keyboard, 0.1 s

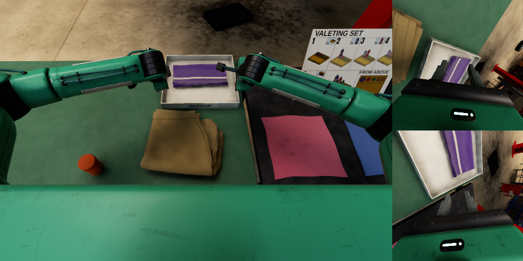R 169 538 551, 1 77 64, 3 -64 77, 35. L -144 539 543, -9 82 57, -29 -57 77, 53. Base. Head 0 60. Camera 1479, 0 87 49, 100 0 0

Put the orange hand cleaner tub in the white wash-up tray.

R> d7 r4 s13 k1 L> a12 r3 s14 k1 q3 l1 z6
